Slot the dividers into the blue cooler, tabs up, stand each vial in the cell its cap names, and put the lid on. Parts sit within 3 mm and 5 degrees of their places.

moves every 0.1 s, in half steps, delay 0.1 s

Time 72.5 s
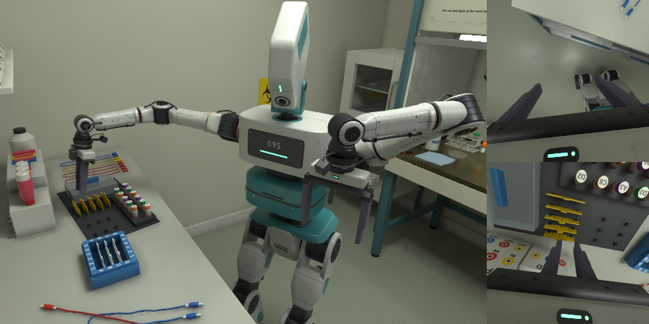C524 R342672550485598486566499425028e419603595 L557630431500600500417500556128e630559450

R479528501
R491514500
R497504499
hold
hold
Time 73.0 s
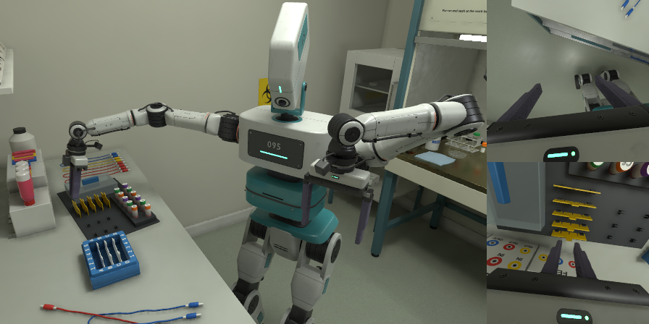C524 R336677551483597486563500423028e417603588 L557630431500600500417500556128e630559450

hold
hold
R502500499
R501502497
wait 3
R502506499
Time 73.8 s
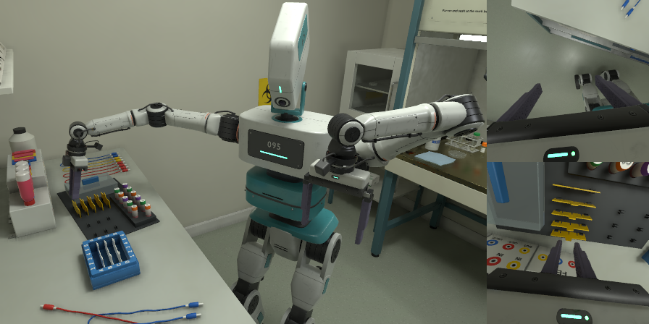C524 R336677551483597486563500423028e417603588 L557630431500600500417500556128e630559450

R502514499
R501526502
R500534500500500500497
R500530500
R500520500
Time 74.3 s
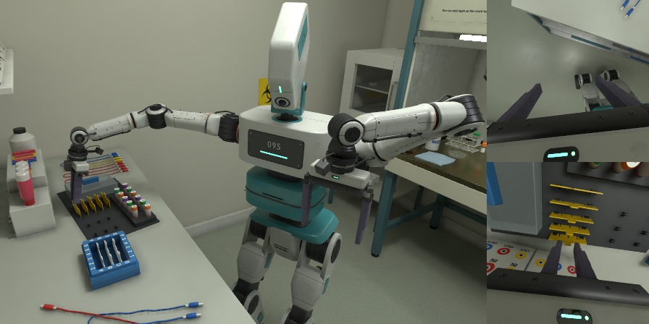C524 R336683551483598486563500423028e416604588 L557630431500600500417500556128e630559450

hold
R500502500
R500500500500500500475
hold
hold
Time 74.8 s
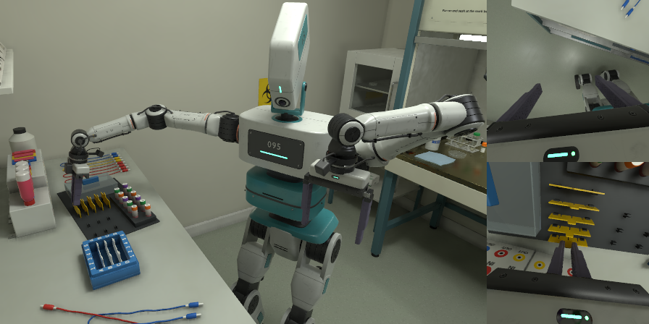C524 R336685551483597486563500423016e416605587 L557630431500600500417500556128e630559450

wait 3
R500490500
R500478500
R500456500
R501434497
R507416492
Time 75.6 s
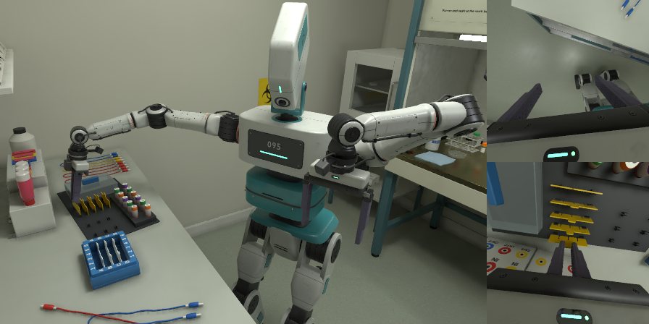C524 R336680551483597486563500422016e417604588 L557630431500600500417500556128e630559450

R518410487500498500500
R531424476500486500500
R542446467503472501500
R549466459503464501500
R554476455503462501500
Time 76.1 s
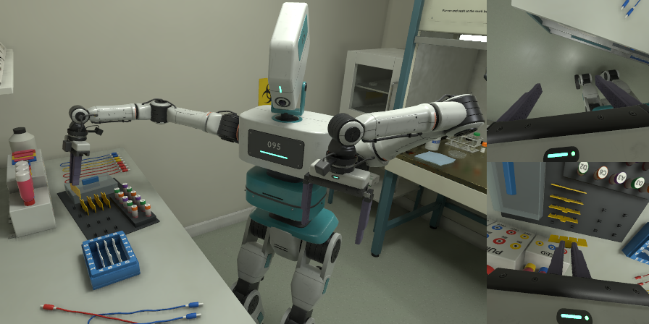C524 R342659546483597485571501430016e419601593 L557630431500600500417500556128e630559450

R554484455500464500500
R551490454500464500500
R552494451500464500500
R551494449501464502500
R550496447501464502500e499490494
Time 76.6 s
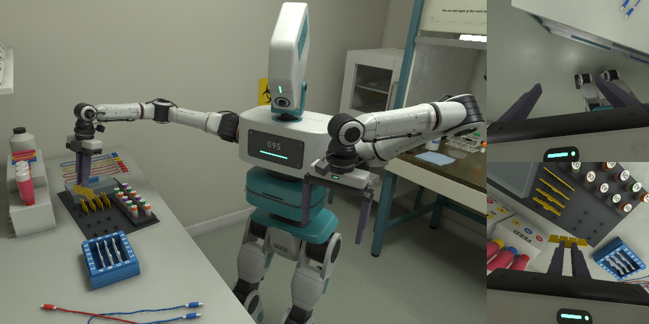C524 R356655533488597481591503458016e420602595 L557630431500600500417500556128e630559450

R549498446500464500500
R547498445500464500500
R548502446501464502500
R547502445499464503500
R544504444498466501500
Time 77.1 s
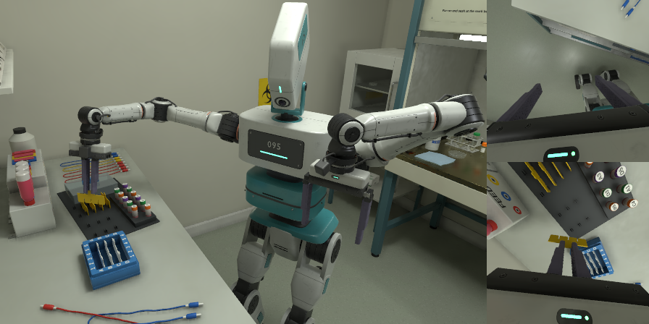C524 R369655518493597479599505492016e418599592 L557630431500600500417500556128e630559450

R541506443498466501500
R540508444499464503500
R538510444499464503500
R537512443498464501500e492482460
R535518443498464501500
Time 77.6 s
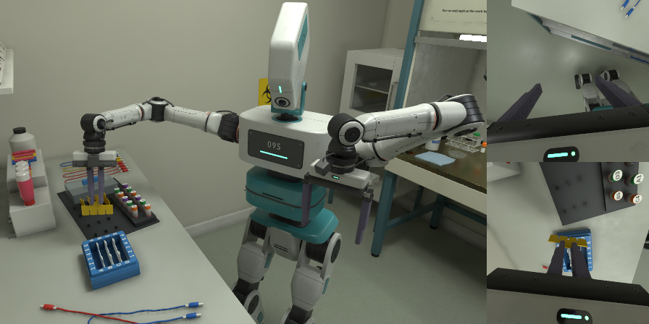C524 R381657502498597477597507525016e416597584 L557630431500600500417500556128e630559450

R532526445499466503500
R529534453499474503500
R522536463498484501500
R512532479498492501500
R504524489
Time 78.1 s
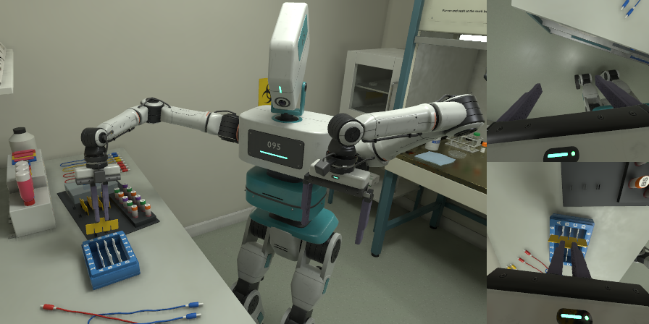C524 R389664489503597477586509550016e414595574 L557630431500600500417500556128e630559450

R501514497
hold
hold
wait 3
R498498501
hold
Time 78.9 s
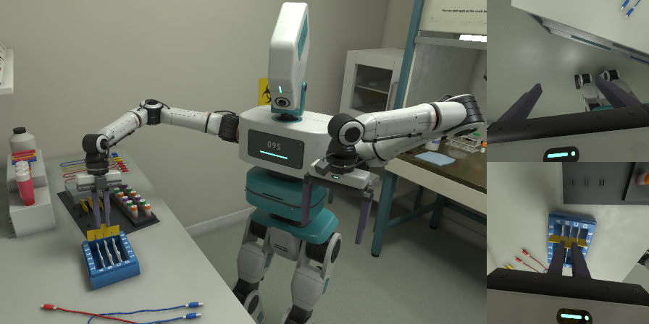C524 R389668487503597476586510551016e414596573 L557630431500600500417500556128e630559450

hold
hold
R500514500
R500526500
R501524502
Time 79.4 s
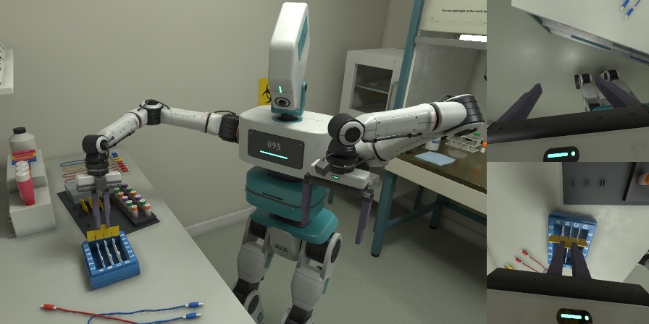C524 R389669487503597476586509551016e414596573 L557630431500600500417500556128e630559450

R503516501
R504510503502500499500
R506508504503500496500
R503510501505500491500
R499516498507500488500
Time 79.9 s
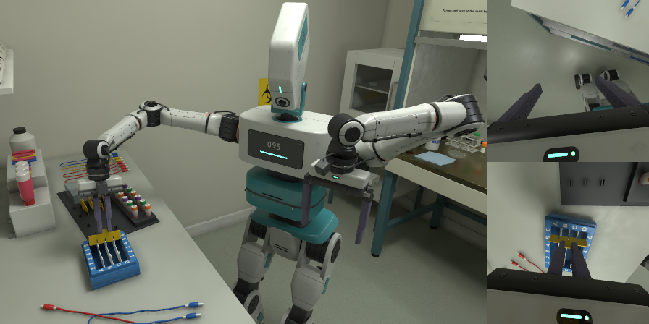C524 R390673488505597477586508551016e414598573 L557630431500600500417500556128e630559450

R499526498506500490500
R497536499504500494500
R497540499
R499536498
R500520500
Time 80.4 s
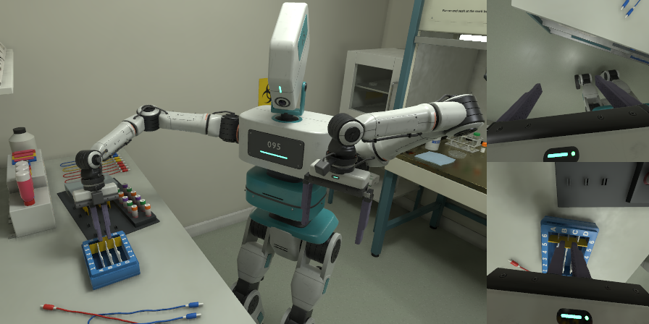C524 R389681487511597481586500551016e413600567 L557630431500600500417500556128e630559450

R500506500
R500500500
hold
R500500500500500500510
R500500500500500500505
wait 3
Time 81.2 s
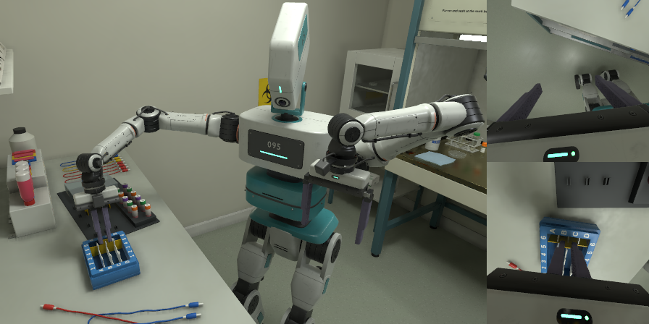C524 R389683487511597481586500551016e413601567 L557630431500600500417500556128e630559450

hold
R500498500
R500490500
R500478500
R502458508e502478508
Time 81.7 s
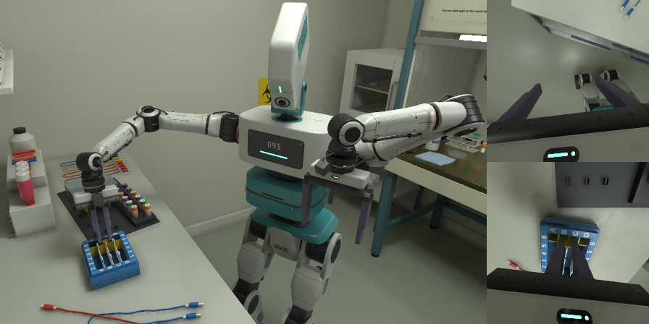C524 R389682487511597481586500551021e413601567 L557630431500600500417500556128e630559450

R502446519500502500500e503478525
R503456543500514500500
R502478570503526501507
R500492580504532500500
R499498578502536499500
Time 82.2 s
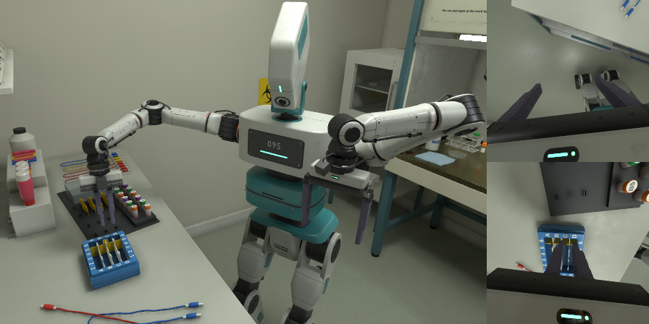C524 R389672499508598480592501539021e414598578 L557630431500600500417500556128e630559450

R495500578502536499500
R488500577504536500500
R482500575504536500500
R479500572504536500500
R473502570504536498500
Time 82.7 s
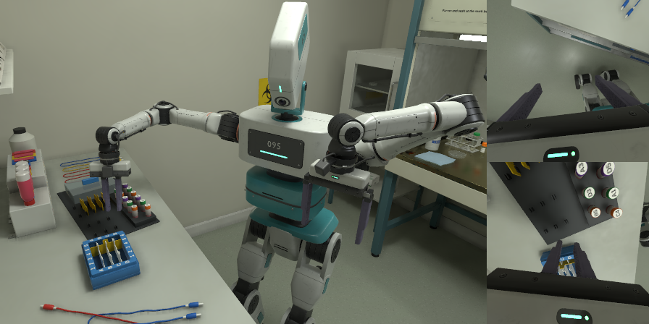C524 R387671520501598481600500505028e420604598 L557630431500600500417500556128e630559450

R467502566504536498500
R460500561503536501500
R455500559504536500500
R451500554504536498500
R446502550504536498500
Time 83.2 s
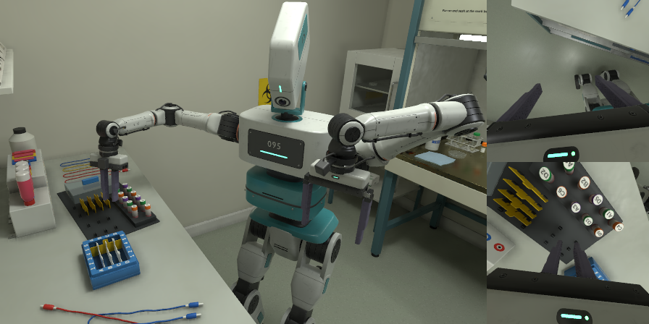C524 R377671537496599484596500471028e426609607 L557630431500600500417500556128e630559450

R440502546503536501500
R436500542503536501500
R432500539504536498500
R430500535504536498500
R427502528503536501500
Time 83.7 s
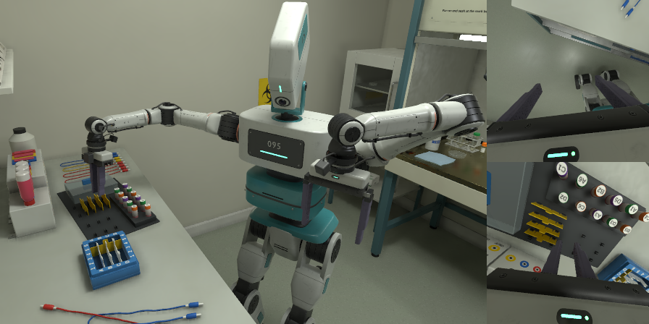C524 R360672549493599489580499440028e424607604 L557630431500600500417500556128e630559450

R427504524503534501500
R433512518503526501500e477478447 Le500502500
R445522515503518501500
R463522511501510502500
R485522505
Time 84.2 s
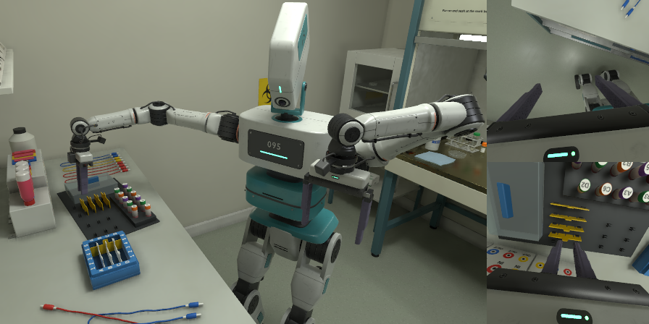C524 R344674555491599492564500423028e418603591 L557630431500600500417500556128e630559450

R494512501
R498504501
hold
R500500500
R500502500
R500508500
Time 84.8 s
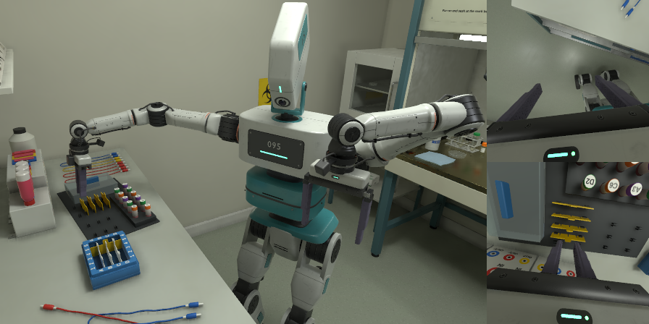C524 R342677555491599492563500422028e417603589 L557630431500600500417500556128e630559450

R500514500
R500524500
R500534500
R500530500
R500520500
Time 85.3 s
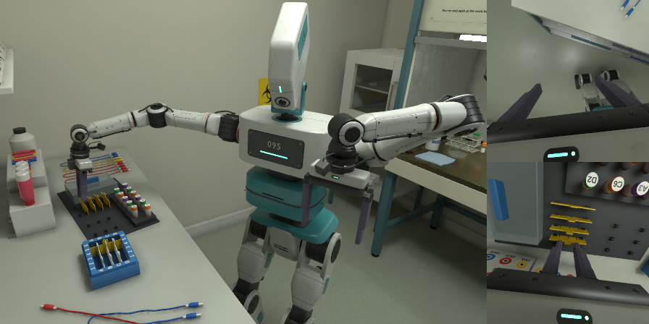C524 R342682555491599493563500422028e417604589 L557630431500600500417500556128e630559450

hold
R500502500
hold
R500500500500500500472
hold
hold
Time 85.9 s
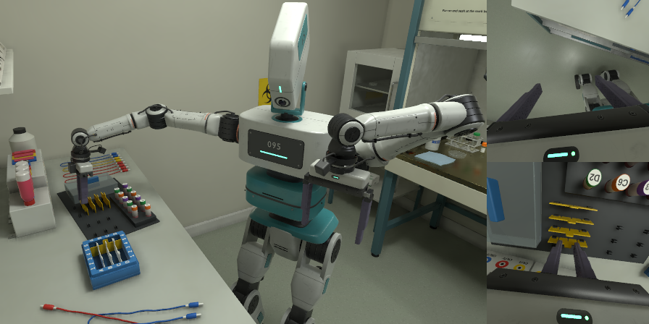C524 R342685555491599493563500422028e417605588 L557630431500600500417500556128e630559450

hold
hold
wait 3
R500488500
R500474500
R500450500
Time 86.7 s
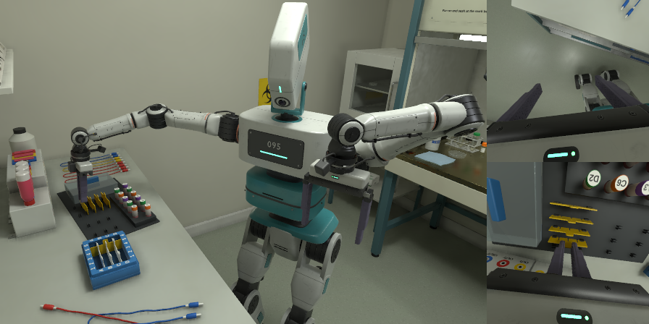C524 R341683556490599493563500422016e417605588 L557630431500600500417500556128e630559450

R504428498
R521416492500496500500
R541418487500490500500
R562444482502478499500
R578474474502468499500
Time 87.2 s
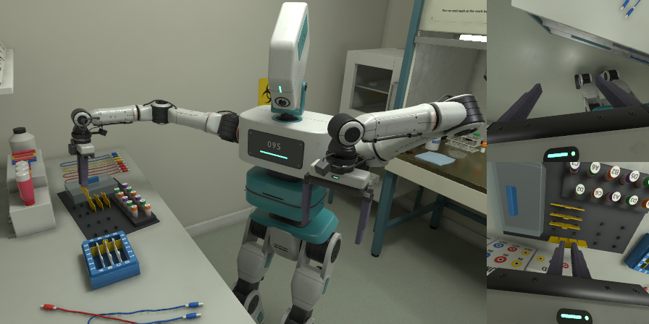C524 R347664553490599492567501426016e419602594 L557630431500600500417500556128e630559450

R584494467502462499500
R584500462502460499500
R581502455500460500500
R576502451500460500500
R570502447500462500500
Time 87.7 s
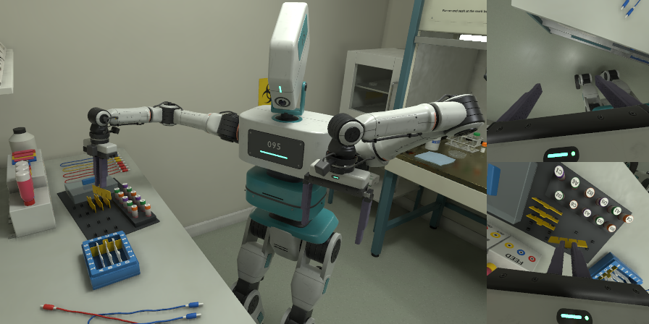C524 R369662543491599490588503454016e424607605 L557630431500600500417500556128e630559450

R566502442500462500500
R559502437500460500500
R552502433501460502500
R546502429501462502500
R538500427500462500500e482472458
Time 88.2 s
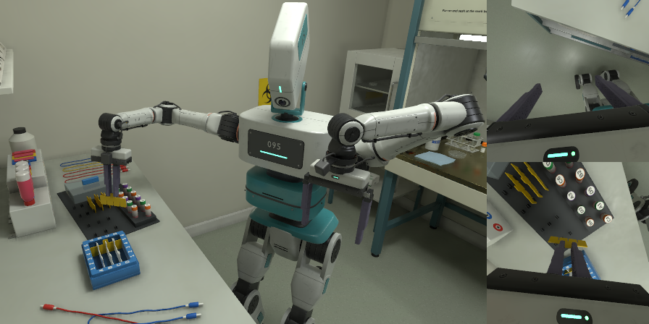C524 R385662526493599489599506489016e423606602 L557630431500600500417500556128e630559450

R532500423498462501500e481466451
R526498419499462503500e481466447
R520500415499462503500e482466433
R514500414498462501500
R507500412496464502500
